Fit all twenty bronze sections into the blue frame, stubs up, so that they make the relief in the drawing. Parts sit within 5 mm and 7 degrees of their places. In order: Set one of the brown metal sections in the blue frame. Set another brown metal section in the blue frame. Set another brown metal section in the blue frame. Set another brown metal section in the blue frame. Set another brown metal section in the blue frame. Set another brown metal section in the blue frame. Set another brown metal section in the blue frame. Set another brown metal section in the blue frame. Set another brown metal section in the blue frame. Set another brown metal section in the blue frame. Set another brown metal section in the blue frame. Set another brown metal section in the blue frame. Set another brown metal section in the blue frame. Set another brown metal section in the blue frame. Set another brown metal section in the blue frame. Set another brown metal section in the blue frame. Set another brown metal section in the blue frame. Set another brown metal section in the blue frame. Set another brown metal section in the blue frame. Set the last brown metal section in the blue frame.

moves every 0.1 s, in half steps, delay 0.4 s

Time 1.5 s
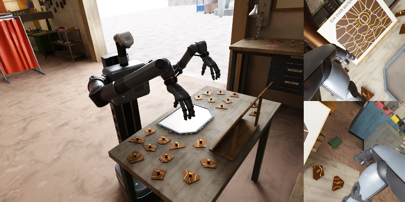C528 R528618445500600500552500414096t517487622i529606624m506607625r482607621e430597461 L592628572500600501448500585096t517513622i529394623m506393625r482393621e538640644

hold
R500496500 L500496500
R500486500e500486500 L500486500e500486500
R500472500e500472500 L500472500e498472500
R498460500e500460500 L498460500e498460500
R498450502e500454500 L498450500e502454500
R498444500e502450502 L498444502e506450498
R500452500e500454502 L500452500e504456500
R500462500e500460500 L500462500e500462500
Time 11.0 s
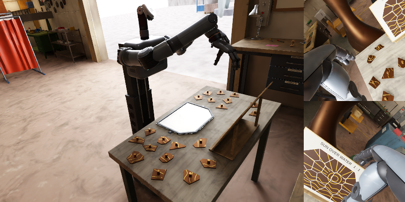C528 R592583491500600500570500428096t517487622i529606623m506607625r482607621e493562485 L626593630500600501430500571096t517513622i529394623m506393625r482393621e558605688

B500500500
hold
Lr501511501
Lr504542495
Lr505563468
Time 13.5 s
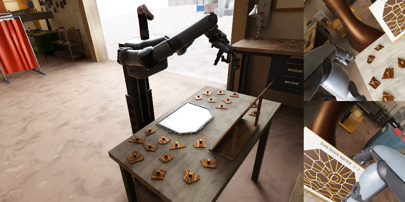C528 R592584492500600501570501428096t517490623i529602625m506603625r487540567e492563485 L626594630500600502430499572096t517510623i529398625m506397625r487460567e558605688

R423624456589514469500t500513500i499489500m500488500e368656490 L527568463546544501500t500487500i499511500m500512500
R417602466585524465500t500511500i499488500m500488500e363648516 L521574473540548499500t500489500i499512500m500512500
R417578476579534464500t500510500i499488500m500488500e367630538 L514580486534552499500t500490500i499512500m500512500
R422554484573538466500t500509500i499494500m500495500 L508582494528554501500t500491500i499506500m500505500
R428538484569540468500t500508500i500495500m500495500 L502588496520558503500t500492500i500505500m500505500
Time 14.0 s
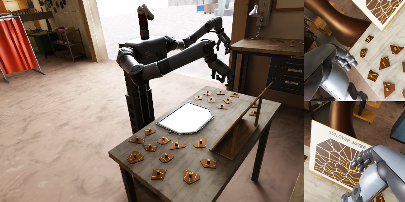C528 R582610486513584553571529436057t517509624i527583625m506583625r487540567e469594477 L633604622501595531450474583057t517491624i527417625m506417625r487460567e569590687

R435524482567542470500t500503500 L494588494514560502500t500499499i500504499m500503499r500500499e502492498
R441512482567542474500m500499500 L486586492508562506500t500493498i499507498m500507498r500500498e498498502
R444504484567544476500t500505499i500497499m500497499r500500499 L478586493504562510500t500499500i500501500m500501500r500499500e498502502
R448494486569542478500t500502500i500500499m500499500r500501500 L472586495500562512500t500493499i500502500m500502500r500500499
R454486487569540478500i500501500r500500501 L466582499496562516500t500501501i500497501m500498501r500500501
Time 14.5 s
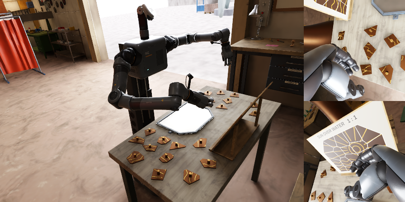C528 R562624480555523580564550441029t517524624i526569625m506570625r487540567e437622492 L637626619521583551496449586029t517476624i526431625m506430625r487460567e573582684

R458486483571538478500t500499500r500500501 L462582505493560520500
R463484481573536478500 L460576511491556524500
R465484481575532476500 L453576523489556530500
R469482479575530476500 L451574535489554534500
R471486479579526476500 L449572548487548540500
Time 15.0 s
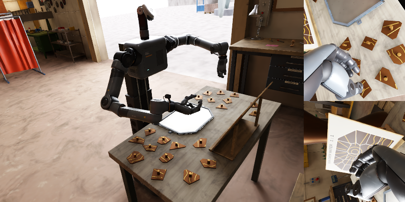C528 R549622475581466548555571457025t517526624i525568624m506568625r487540567e422635514 L630650617537586534550450571023t517472623i525433624m506433624r487460566e572585685

R475490481581524476500 L450566561487542546500
R478494483581520476500 L458556563487536544500
R484498484583518474500 L470544555487526536500
R488508486585514475500 L481536539491516526500
R494514490585512475500 L489530522496508514500
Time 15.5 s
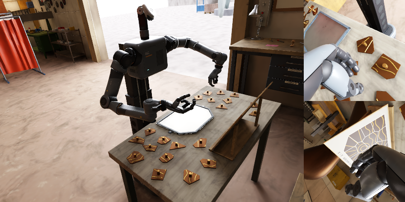C528 R540616467576436486564577495026t517526623i525569625m506568625r487540567e417639528 L616671626518598509589480540025t517474624i525432625m506432624r487460567e570593685

R500522494587508477500 L496524508
R506526500587506479500 L500518502
R510534506587504483500 L500510500
R514544512588502485500 L500504500
R517552519588502489500
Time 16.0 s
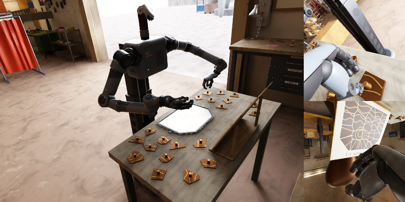C528 R536618461556457430581546537026t517526623i525569625m506568625r487540567e413637528 L609682637493600498597507524025t517474624i525432625m506432624r487460567e571599683

R519558525590502493500
R513566528590502501500
R505572530590502507500e496458446
R493582526590506515500e496452446
R479594525589510523500
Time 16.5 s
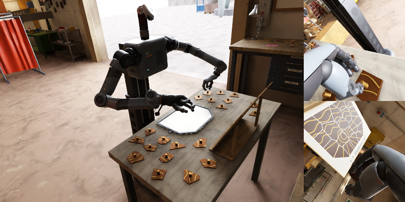C528 R539632464551518416586494551026t517526623i525569625m506568625r487540567e411631517 L609684637494600498597507524025t517474624i525432625m506432624r487460567e571600682

R461602519587516531500
R444604506581520536500
R438594498567520536500
R438580492553520534500
R454562493535514523500
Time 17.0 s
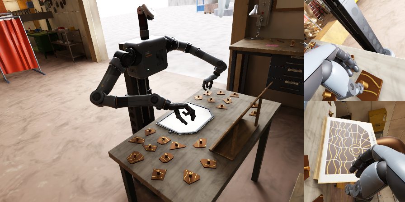C528 R537658473538582456592471526026t517526623i525569625m506568625r487540567e410618503 L609684637494600498597507524025t517474624i525432625m506432624r487460567e571600682

R476544495518508513500
R490530498
R498520500
R500512500500500500500
hold
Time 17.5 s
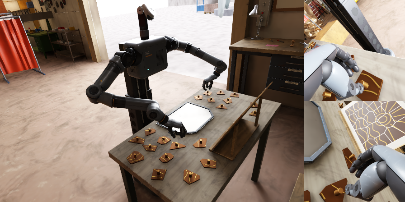C528 R521680473509600499600491499026t517526623i525569625m506568625r487540567e412610496 L609684637494600498597506524025t517474624i525432625m506432624r487460567e571600682

hold
L500502500
L502514500
L502526500t500497500i500503500m500502500
L502528500t500494500i500505500m500505500
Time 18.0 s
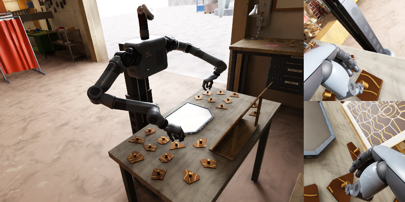C528 R521684473507600500600493498026t517526623i525569625m506568625r487540567e412611496 L609684637494600498597507524025t517474624i525432625m506432624r487460567e571600682

L500524500i500505500
L500516500t500495500i499505500m500505500
L498510500t500501500i499505500m500505500
L498506500t500501500i499506500m500505500
Li499506500m500505500
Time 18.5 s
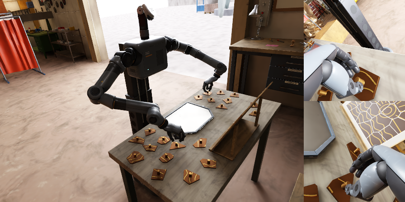C528 R521684473507600500600493498026t517526623i525569625m506568625r487540567e412611496 L609690637493600498597507524017t517470624i525436625m506436624r487460567e571604680

Li499506500m500505500
Li499506500m500505500
Li500501500m500505500
Lt500494499i500504498m500501499
Lt501489497i500505497m500501498r500500497
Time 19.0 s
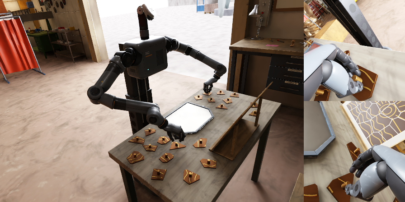C528 R521684473507600500600493498026t517526623i525569625m506568625r487540567e412611496 L609691637494600498597507524010t517470624i524444625m506443625r487460567e571605680

Lt501486496i499507497m500503497
Lt501486496i499508497m500504498r500500497
L500496500i499509497r500500497
L498484498r500500497
L494468496t502488497m500505498r500500497
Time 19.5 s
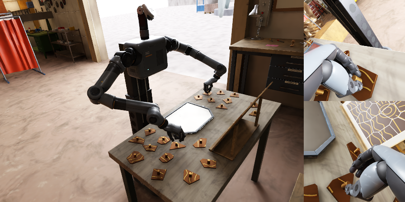C528 R521684473507600500600493498026t517526623i525569625m506568625r487540567e412611496 L609691637494600498597507524006t517468623i524445625m506446624r487460564e571605680

L482454483e500466516
L467444469t503487496r500499497
L446452446t503485495i499510496m500505497
L426468426t503483494m500506497r500499498
L413484413t502482494i499511496r500499498
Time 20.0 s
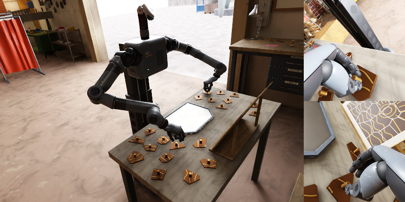C528 R521684473507600500600493498026t517526623i525569625m506568625r487540567e412611496 L608686635494600498597506524005t516468624i524446625m506447624r487460560e571601682

L403494405498498502500
L401496401r500499499
L401496401
L399496399
L399496399
